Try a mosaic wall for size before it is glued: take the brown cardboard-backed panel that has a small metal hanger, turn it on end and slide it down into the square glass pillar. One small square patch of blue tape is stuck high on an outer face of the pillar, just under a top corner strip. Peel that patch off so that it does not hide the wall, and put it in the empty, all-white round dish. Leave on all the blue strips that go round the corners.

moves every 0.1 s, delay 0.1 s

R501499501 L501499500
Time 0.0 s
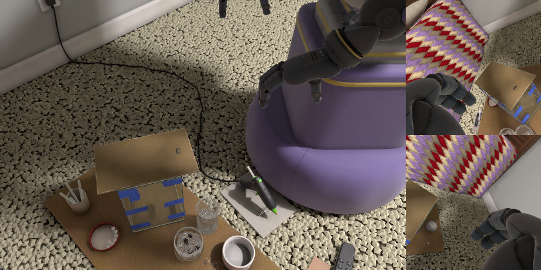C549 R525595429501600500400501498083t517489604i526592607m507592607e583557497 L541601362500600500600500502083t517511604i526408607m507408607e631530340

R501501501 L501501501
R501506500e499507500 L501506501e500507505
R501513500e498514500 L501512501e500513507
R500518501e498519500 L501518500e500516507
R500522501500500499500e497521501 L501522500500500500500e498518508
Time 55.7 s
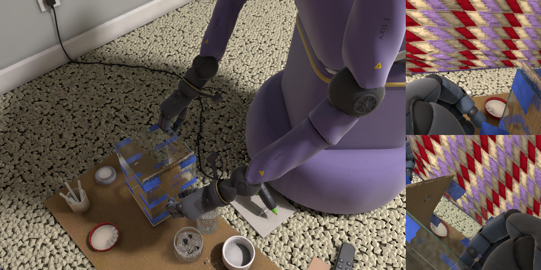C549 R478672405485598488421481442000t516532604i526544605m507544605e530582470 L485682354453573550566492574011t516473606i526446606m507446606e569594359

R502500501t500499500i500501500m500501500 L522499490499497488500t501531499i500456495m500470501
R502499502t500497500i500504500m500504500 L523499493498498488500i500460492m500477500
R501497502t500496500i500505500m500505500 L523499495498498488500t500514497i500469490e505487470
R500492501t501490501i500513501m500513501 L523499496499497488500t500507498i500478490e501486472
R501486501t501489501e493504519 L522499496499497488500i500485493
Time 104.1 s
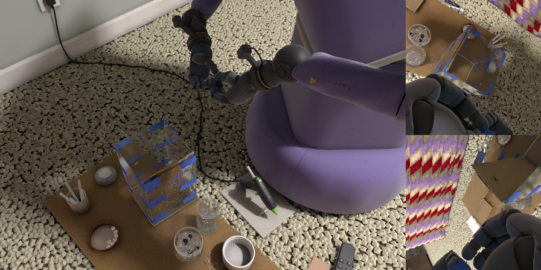C549 R504623405550474417469584455018t517525606i526558607m507558607e530589510 L509621398450526583531416545000t517465606i526452607m507452607e599574331

R499500503m500498500
R496501507
R493502514
R491503517m500499500
R494502512
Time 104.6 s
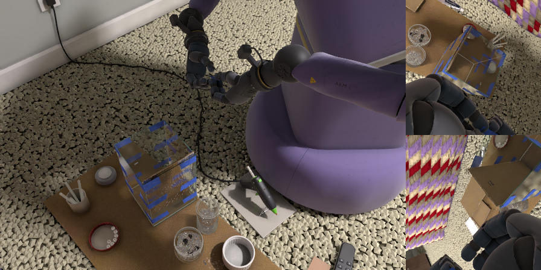C549 R502625410550474417469584455017t517524606i526557607m507557607e530589512 L509621398450526583531416545000t517465606i526452607m507452607e599574331

R498500504
hold
hold
L510496483496502499500
L518496467492504497500
L516506466489506496500
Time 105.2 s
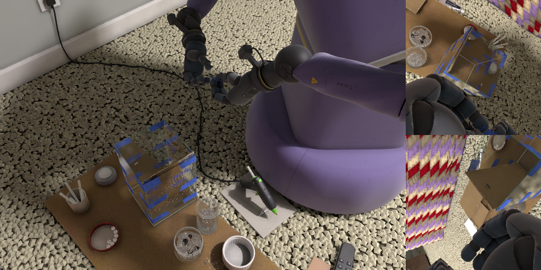C549 R501625412550474417469584455017t517524606i526556607m507556607e530589513 L510621397450526583531417545000t517465606i526452607m507452607e600571329

L510517471487508496500
L507523472486508495500e481489480
L505525473485508495500e481493484
L505526474485508495500e482496488
L506526474486507495500
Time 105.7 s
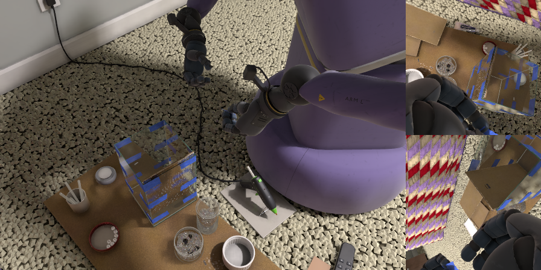C549 R501625412550474417469584455017t517524606i526556607m507556607e530588513 L517631378466552578532428561000t517465606i526452607m507452607e594561316

L506526474486507495500
L506526475486508495500
L506526474485508495500
L506526474485508495500
L506527475485508495500
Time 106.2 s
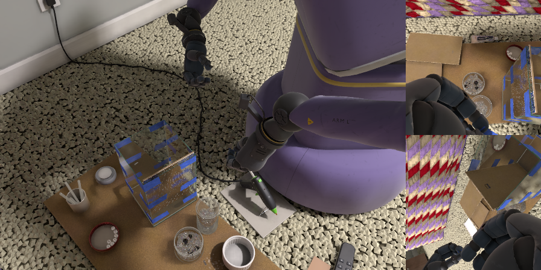C549 R501625412550474417469584455017t517524606i526556607m507556607e530588513 L520647363482574565536443574000t517465606i526452607m507452607e587561313

L505529476486508496500
L504533477486508496500e489515508
L504537478486507495500e488519512
L503539479486507495500e489522517
L503540479486508495500e488524520
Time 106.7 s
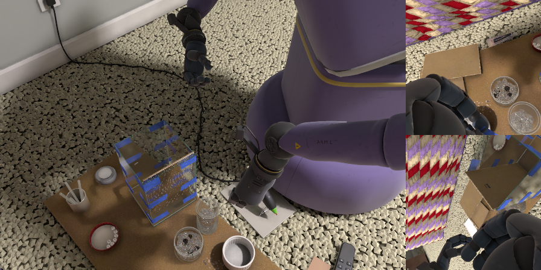C549 R501625412550474417469584455017t517524606i526556607m507556607e530588513 L523666349498590544543461581000t517465606i526452607m507452607e582568317

L503540479486508496500e487524522
L503539481486507496500e485524525
L503540484488506496500e483525529
L502542487491505497500e480526533
L502537492e479523533
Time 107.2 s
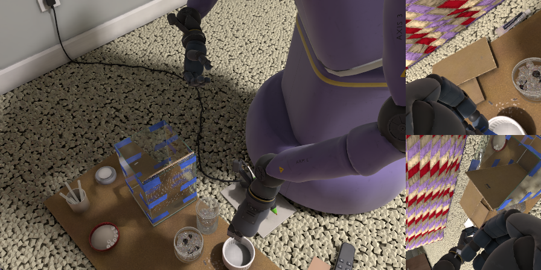C549 R501625412550474417469584455017t517524606i526556607m507556607e530588513 L524687338510597522551477583000t517465606i526452607m507452607e575581330

L501530497498500500500e479518531
L501526499t501495499i500505498m500503499e475516533
L501522500e474513532
L501517500
L501512499
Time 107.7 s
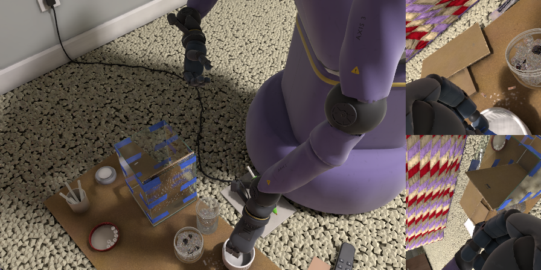C549 R501625412550474417469583455017t517524606i526556607m507556607e530588513 L525707336512598515554481582000t517465606i526453606m507453607e563591347

L501506500
L502501500
hold
hold
hold
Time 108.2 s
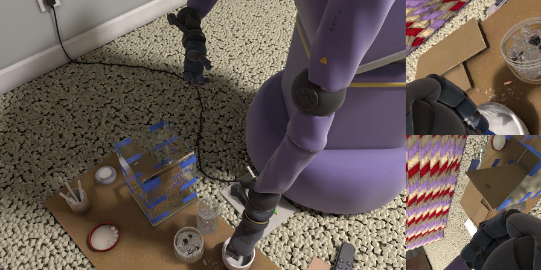C549 R501625412550474417469583455017t517524606i526556607m507556607e530588513 L525712336512598515554481582000t517465606i526453607m507453607e552593358

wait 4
Lt501497499i500502499m500501499
Lt500499500i500501500m500501500
Lt500502500i500498500m500498500
Lt500504500i500496500m500496500
Lt500509500i500492500m500492500
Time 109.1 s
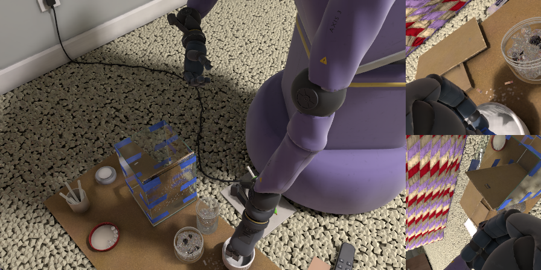C549 R501625412550474417469584455017t517524606i526556607m507556607e530588513 L525712336512598515553481582000t517467606i526452607m507452607e552593358

Lt500514499i500488500m500489499
Lt500511499i500491500m500486499
L500497500m500488499
Lm500491499
hold
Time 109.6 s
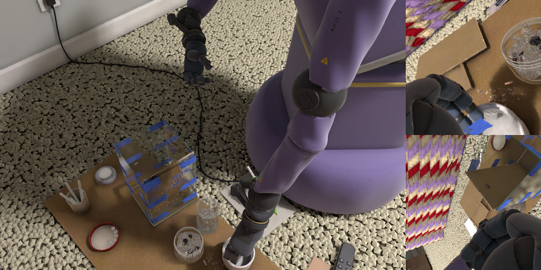C549 R501625412550474417469583455017t517524606i526556607m507556607e530588513 L525711335512598515554481582026t517479605i526438606m507438606e553593358

L500498500
hold
Lm500496499e498500501
Lm500497499
hold
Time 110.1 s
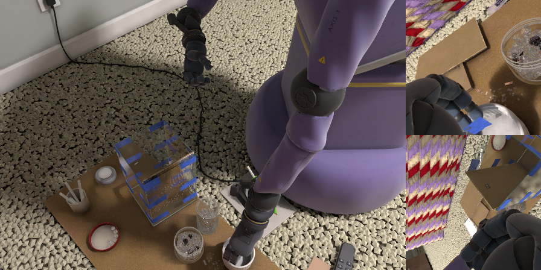C549 R501625412550474417469583455017t517524606i526556607m507556607e530588513 L525712335512598515554481582028t517480605i526436606m507436606e552593358

Lm500498499
L501497502t500507500i500496500m500490499
L503497504501500499500m500489499
L504496505502500498500t500511500i500492500m500484498
L504496506503500498500m500486498e513499493
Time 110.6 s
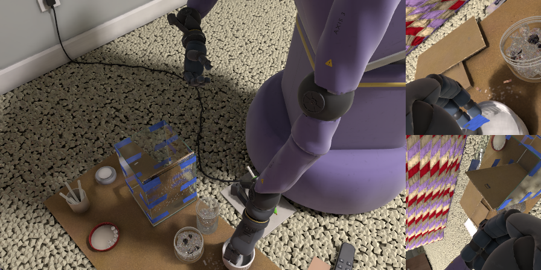C549 R501625412550474417469583455017t517524606i526556607m507556607e530588513 L526711337513598516553479582039t517485605i526431606m507431606e555593356

L504496507503500498500t500510500i500494501m500484498
L504496507502500498500t500508500i500497501m500485498
L504497505502500498500t500509500i500496501m500483498
L504497506502500498500t500508500i500497501m500484497
L504497507502500498500t500509500i500496501m500482497
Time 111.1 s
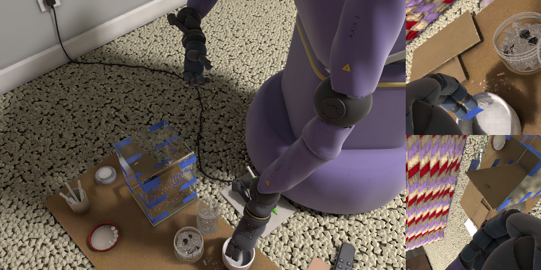C549 R501625412550474417469584455017t517524606i526556607m507556607e530588513 L527710339517596520552474581064t516497606i526418606m507418606e561593352

L504497506502500498500t500508500i500498501m500483497
L504497505502500498500t500509499i500497501m500482496
L504497506502500498500t501507498i500499501m500483495
L504497507503500498500t501509496i500496498m500481490
L504499507503500498500t500508496m500483490
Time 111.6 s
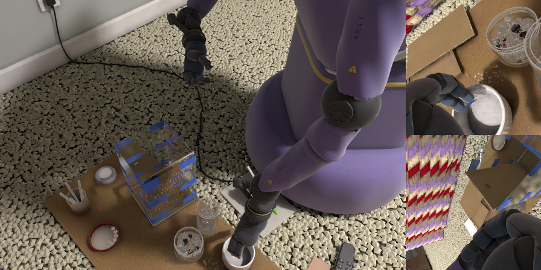C549 R501625412550474417469583455017t517524606i526556607m507556607e530588513 L530709343521595524551468580083t517510604i526402604m507402604e564592349

L504500506502500498500t500507496i500500498m500484489
L504501507502500498500t500508496i500501499m500485489
L505501507502501498500t500507496i500499497m500485486
L504500507502500498500t497509494i500500498m500485485
L504500506502500498500t499508494i500498496m500485483
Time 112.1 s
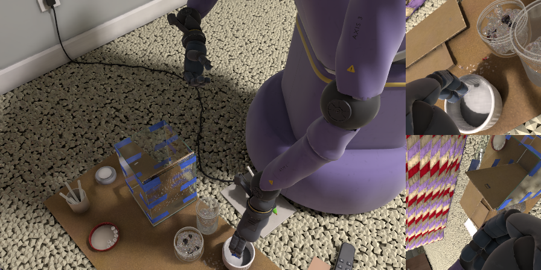C549 R501625412550474417469584455017t517524606i526556607m507556607e530588513 L532711347525593528550462578083t517522598i526389595m507389595e563592350

L504501507502500498500t501508492i500500498m500487485
L505502507502500498500t502505495i500502501
L504504506m500492491
L504506506t500501499m500494494
L505506507m500496495
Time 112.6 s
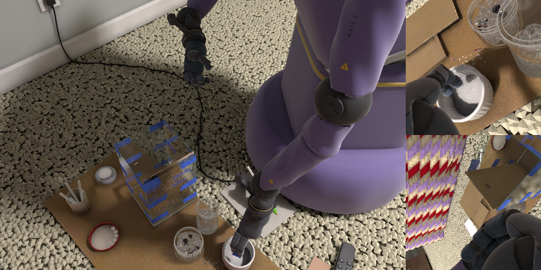C549 R501625412550474417469584455017t517524606i526556607m507556607e530588513 L535713351528591531549458577083t517531591i526381586m507381586e561593353

L504504506501500499500m500497496
Lm500498498
Lm500499499
L501498500m500499500
Lm500499500
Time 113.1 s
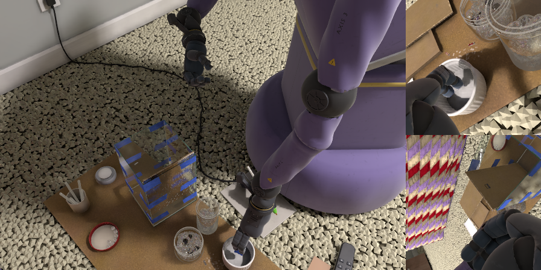C549 R501625412550474417469583455017t517524606i526556607m507556607e530588513 L536715353529590532548457576083t517531591i526383588m507383588e557594358

Lm500499500
Lm500499500
Lm500501500
hold
Lm500501500
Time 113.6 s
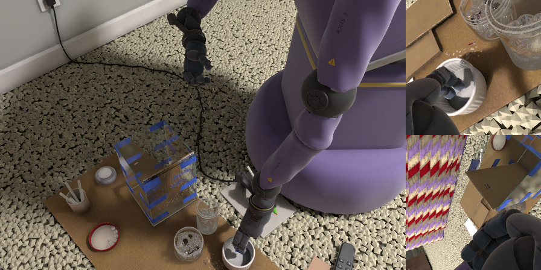C549 R501625412550474417469583455017t517524606i526556607m507556607e530588513 L536715353529590532548457576083t517531591i526385591m507385590e557594359

hold
L501498501
L503498504m500500501
L504498506
L504498506501500500500
